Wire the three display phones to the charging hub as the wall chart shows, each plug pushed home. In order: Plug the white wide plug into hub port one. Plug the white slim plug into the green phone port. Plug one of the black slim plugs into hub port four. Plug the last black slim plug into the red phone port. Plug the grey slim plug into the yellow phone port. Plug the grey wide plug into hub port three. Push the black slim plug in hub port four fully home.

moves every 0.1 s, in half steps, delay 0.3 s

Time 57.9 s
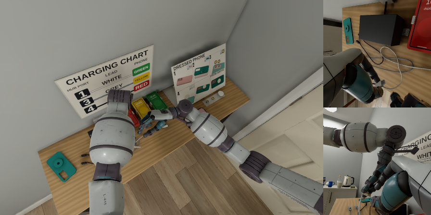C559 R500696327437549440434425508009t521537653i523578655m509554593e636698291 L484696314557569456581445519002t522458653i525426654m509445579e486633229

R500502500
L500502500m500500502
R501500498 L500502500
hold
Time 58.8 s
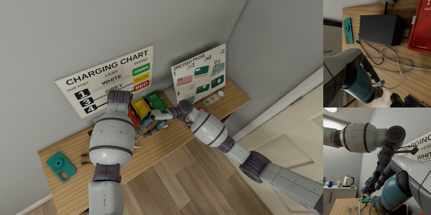C559 R500695327437549440434425508009t521537653i523578655m509554593e636698291 L484697314557570456582445519003t521458653i524426655m509445581e486633229

R487512479477516509500
R487516479475514511500
R488518480475514511500
R485516480475514511500
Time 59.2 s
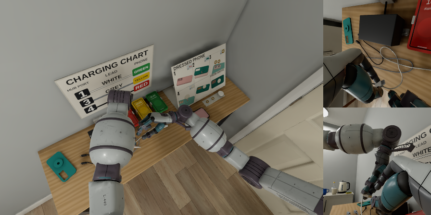C559 R498697325431540440438424521009t521537653i523578655m509554593e636702284 L484697314557570456581445519003t521458653i524426655m509445581e486634229

R487516481478512511500
R492510488485508509500
hold
R500500500
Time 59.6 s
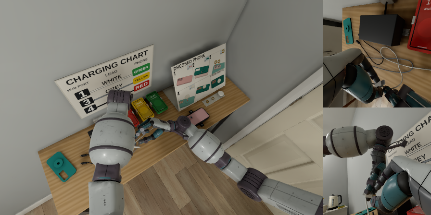C559 R495699321422524442447425540009t521537653i523578655m509554593e633708271 L484697314557570456582445519003t521458653i524426655m509445581e486633229

hold
R498502499
R492498494
R485496487500500503500
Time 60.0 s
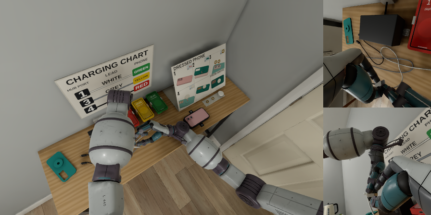C559 R494700319420517443452426547009t521537653i523578655m509554593e631710266 L484696314557570456582445519003t521458653i524426655m509445581e486633229

R480496486e490498497
R482496488499502504500e494498501
R488496490 Lt503493498i501506498
Ri500502500 Lt503492498i501508498m500500499
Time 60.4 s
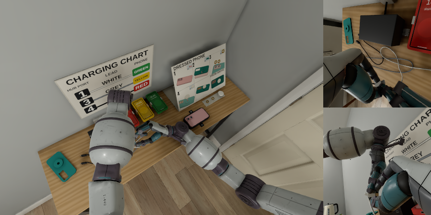C559 R493700318419516443452426547009t521537653i523578655m509554593e630710265 L484697314557570456582445519002t520458653i524425655m509445581e486633229

Ri500503500 Lt504491498i501509498m500500498
Rt500501500i500500501 Li501510497
Rt500505500i500498501 Lt505489497i502511496m500500498
Lt505488497i502512496
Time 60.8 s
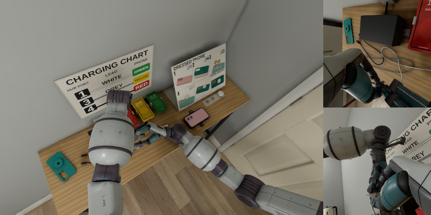C559 R490700317418514444454425548008t521537653i524577654m509554593e630709265 L484696314557570457581445519002t518457653i524425655m509445581e486633229

Rt500504500i501495500
Rt500504500i501494500
Rt500504500i501496500
Rt500504500i500500499
